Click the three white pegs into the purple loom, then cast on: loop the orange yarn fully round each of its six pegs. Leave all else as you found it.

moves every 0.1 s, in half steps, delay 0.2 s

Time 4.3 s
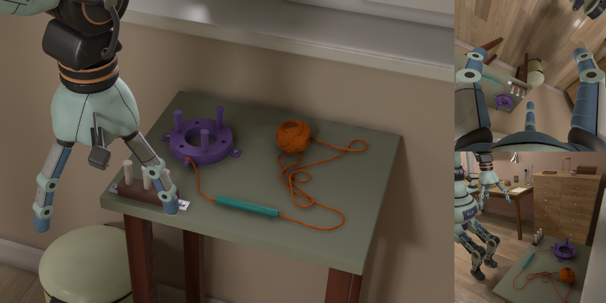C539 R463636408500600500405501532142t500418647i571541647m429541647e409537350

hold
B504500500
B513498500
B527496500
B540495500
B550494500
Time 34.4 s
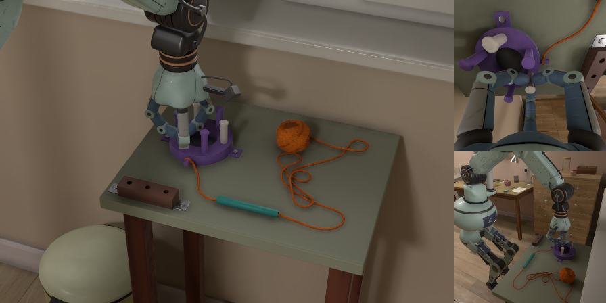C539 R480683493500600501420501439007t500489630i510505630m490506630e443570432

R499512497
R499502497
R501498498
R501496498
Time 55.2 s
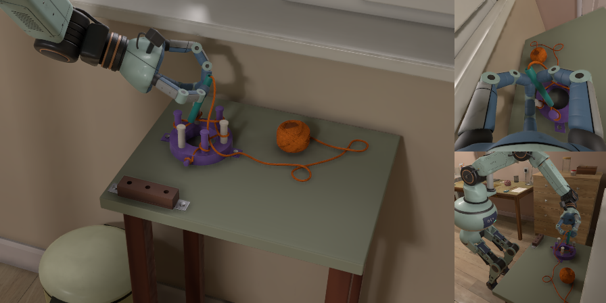C539 R492663504593536497467581451007t500493632i517510632m494503632e421581445

R497506458
R490502458
R483502461
R471500474
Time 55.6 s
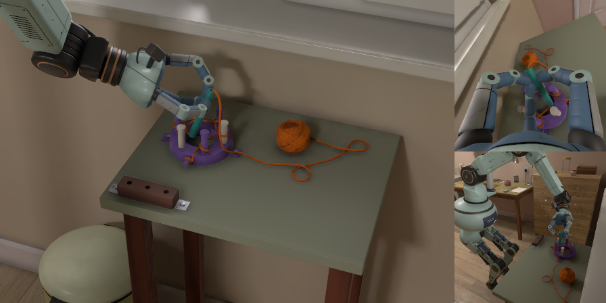C539 R492665495593536497467581451007t500493632i517510632m494503632e422575443

R459498489
R460496509
R467496524
R480496535
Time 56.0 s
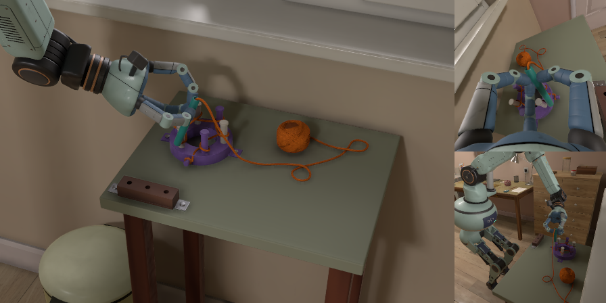C539 R485664490593536497467581451007t500493632i517510632m494503632e420572441

R497496542
R516498538
R530498528
R539498510
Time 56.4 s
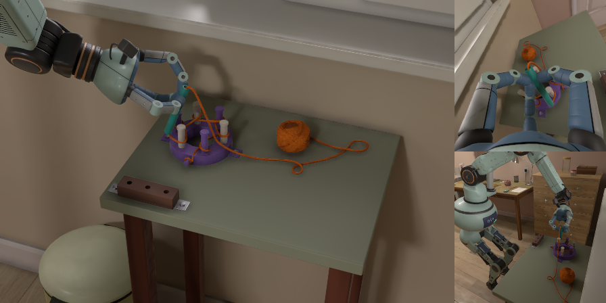C539 R482664498593536496467581451007t500493632i517510632m494503632e417575443

R541498494
R533498476
R520500465
R505500459
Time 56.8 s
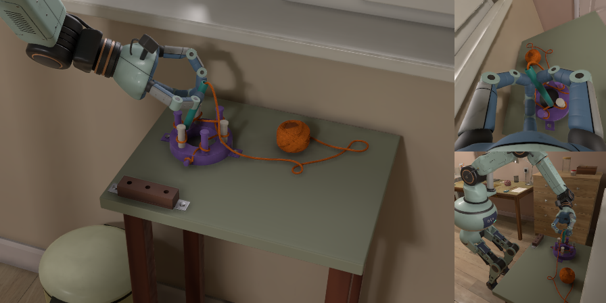C539 R490663499593536496467581451007t500493632i517510632m494503632e421577444

R490500458
R486500458
R485500460
R489500468
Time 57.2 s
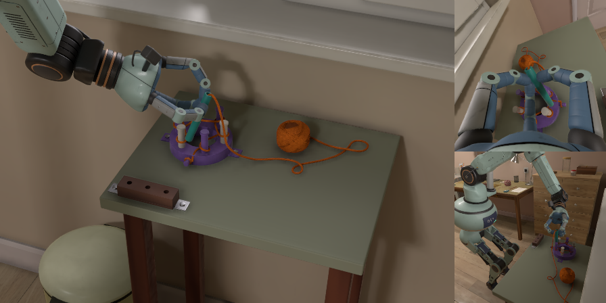C539 R491663490593536497467581451007t500493632i517510632m494503632e422572441

R492500476
R494500487
hold
R500500500
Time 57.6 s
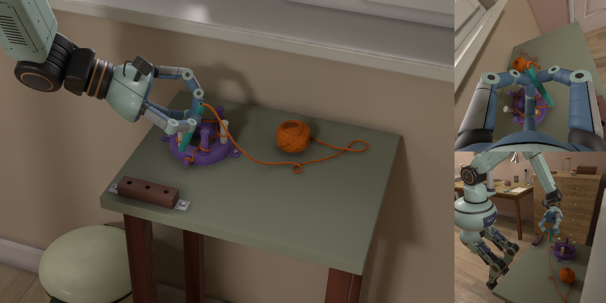C539 R488663484593536497467581451007t500493632i517510632m494503632e421568439

hold
hold
hold
hold
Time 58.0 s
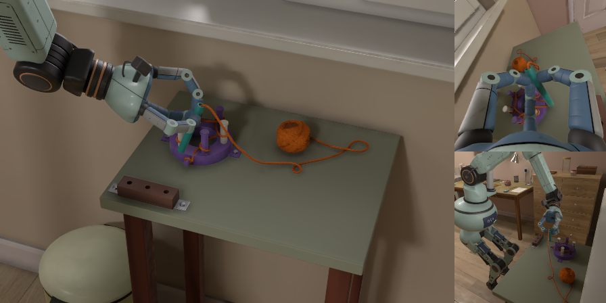C539 R488663484593536497467581451007t500493632i517510632m494503632e421568439

hold
hold
hold
hold
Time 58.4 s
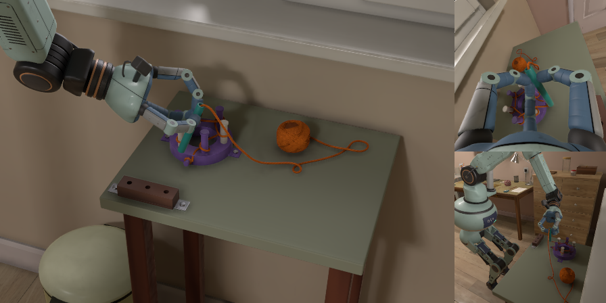C539 R488663484593536496467581451007t500493632i517510632m494503632e421568439

hold
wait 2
R507502492500502504500
R516504485503502510500
R527508480503504520500
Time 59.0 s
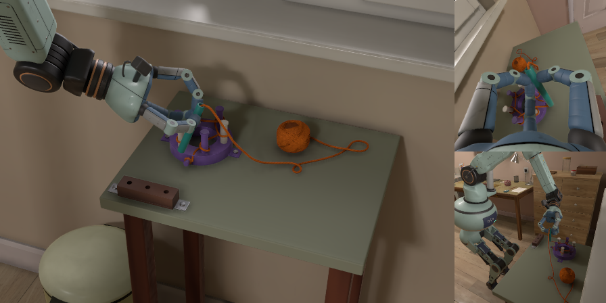C539 R488663484593536496467581451007t500493632i517510632m494503632e421567439

R534510477506506530500
R538514474506508534500
R536514473506508536500
R533514476506508536500
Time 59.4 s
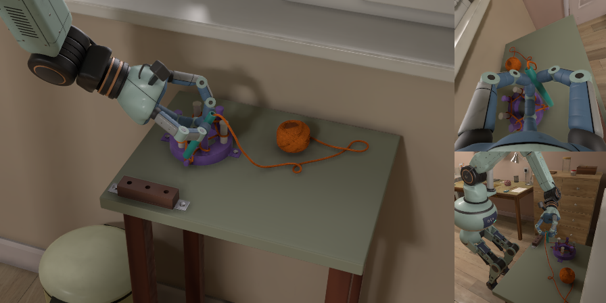C539 R493665480587548495455577454007t500493632i517510632m494503632e425563435

R533516474506508536500
R533518474507506537500
R531520473508506535500
R531520473506508534500
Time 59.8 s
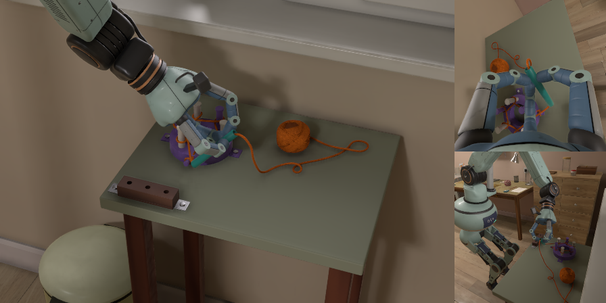C539 R500669474571570492433563461007t500493632i517510632m494503632e432558429

R531520475506508534500
R529522475506508536500
R526522476506506536500
R524524475506506534500
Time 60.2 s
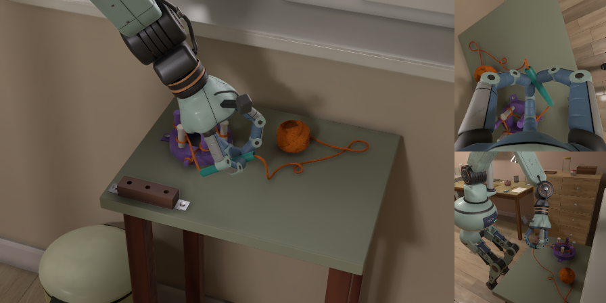C539 R507675467547588493415543469007t500493632i517510632m494503632e443557423

R523528474507508537500
R519532477507508537500
R516536480506506534500
R510538485505504532500
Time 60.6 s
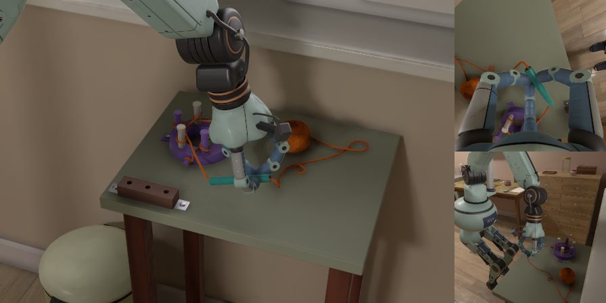C539 R512680462525597496406524475007t500493632i517510632m494503632e450560420

R505538491507504526500
R503532497505504515500
R501524498
R498514499499500502500
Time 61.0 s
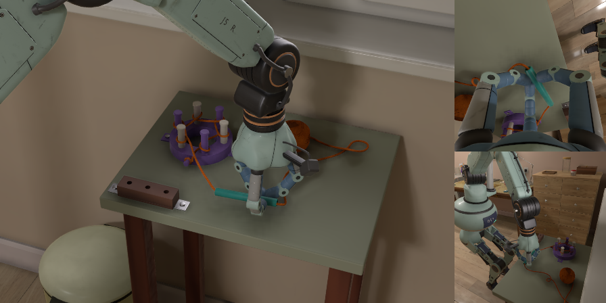C539 R513688459502600500402502479007t500493632i517510632m494503632e460568419

hold
hold
hold
Rt500503498i495497498m505498497
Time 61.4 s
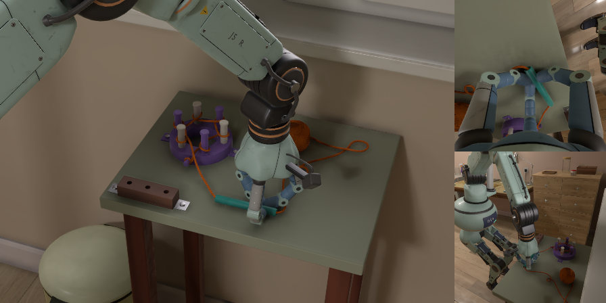C539 R513691459500600500402500480007t500493632i517510632m494503632e462571419

Rt500500501i499500500m501500500
Rt500498500i502501500m498501500
Rt500496499i503502499m496502499
Rt500487499i509505499m488507499
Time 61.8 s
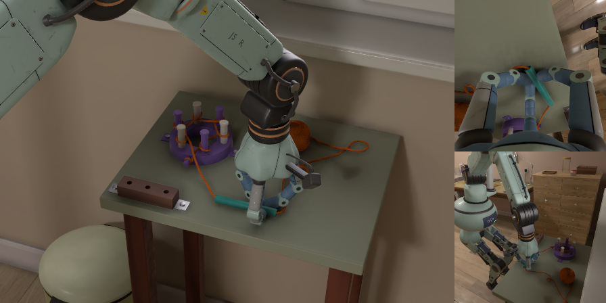C539 R513691459500600500402500480009t500492633i518510633m493503633e462571419

Rt500484501i511506500m485509499
Rt500489501i505503500m490507500
Ri499499500
Ri494496500m499501501
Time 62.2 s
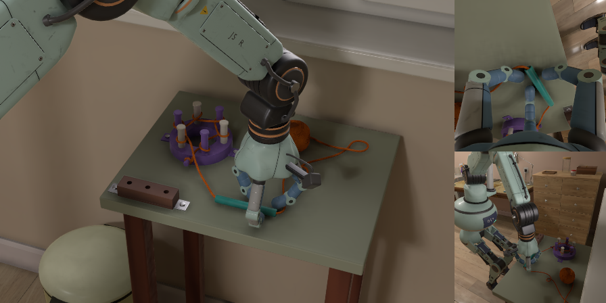C539 R513691459500600500402500480034t500478633i527515632m481510632e462571419

Ri494497500
Ri496498500
hold
hold
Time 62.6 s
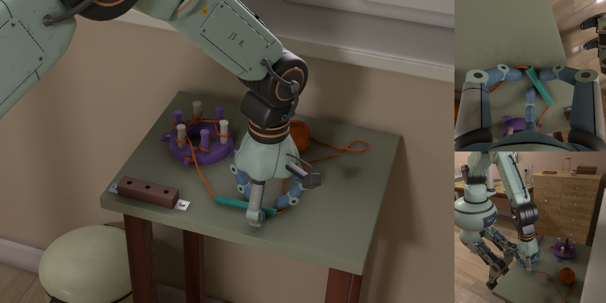C539 R513691459500600500402500480034t500476633i522513633m479512633e462571419

hold
R500494500
R500484500
R499466497
R497446497
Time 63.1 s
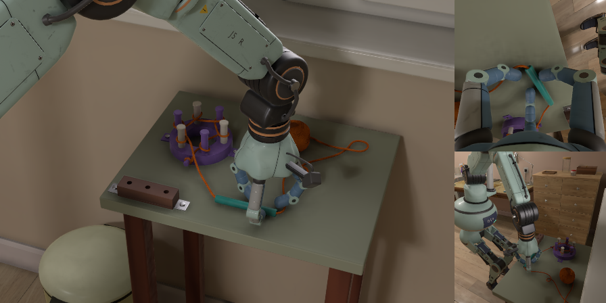C539 R513691459500600500402500480033t500476633i521512632m479512633e462571419

R488432487t500494500i505503500m495503500
R472428472
R462432464
R459438461
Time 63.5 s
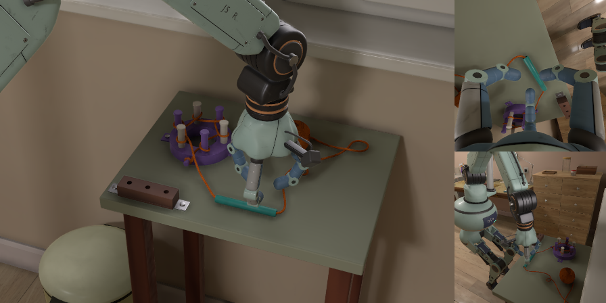C539 R511679457500600500402500480038t500473633i523513632m477513633e458563416

R466454466
R477468476
R489484489
hold
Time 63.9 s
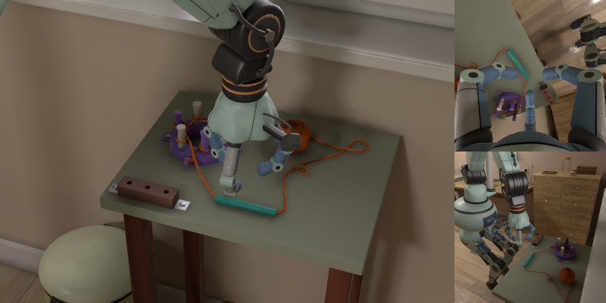C539 R503667449500600500402500480044t500470633i526515632m474515633e450549409

R500500500
R500500500
hold
hold
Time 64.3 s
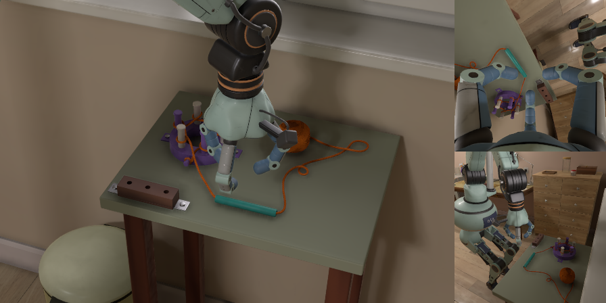C539 R503665449500600500402500480044t500470633i526515632m474515633e449547408

hold
hold
hold
hold
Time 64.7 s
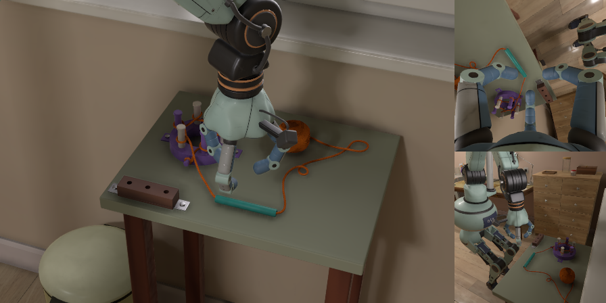C539 R502665448500600500402500480044t500470633i526515632m474515633e449547408

hold
hold
hold
hold
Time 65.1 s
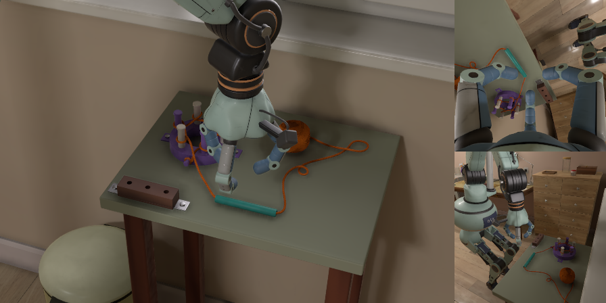C539 R502665448500600500402500480044t500470633i526515632m474515633e449547408

done
